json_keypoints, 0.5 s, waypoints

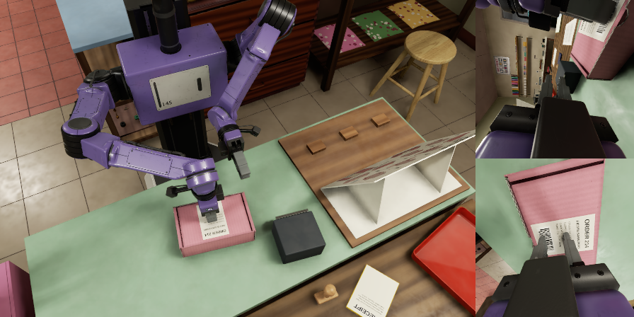R 558 -47 78, 2 4 -100, 99 -12 1, 34. L 505 80 142, 99 -3 -16, -16 2 -99, 13. Base. Camera 1038 -138 1031, -54 20 -82, 36 93 -1
{"right": {"points": [556.0, -52.3, 198.4, 531.1, -43.9, 78.1, 585.2, -50.3, 78.8]}, "left": {"points": [386.6, 82.9, 160.9, 502.5, 80.2, 125.6, 507.7, 79.6, 158.4]}, "base": [0.0, 0.0, 0.000]}

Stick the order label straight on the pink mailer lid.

{"right": {"points": [554.1, -62.3, 243.3, 508.0, -50.8, 123.4, 601.8, -61.9, 123.5]}, "left": {"points": [396.6, 93.2, 175.8, 509.6, 90.7, 122.7, 520.5, 89.5, 190.9]}}
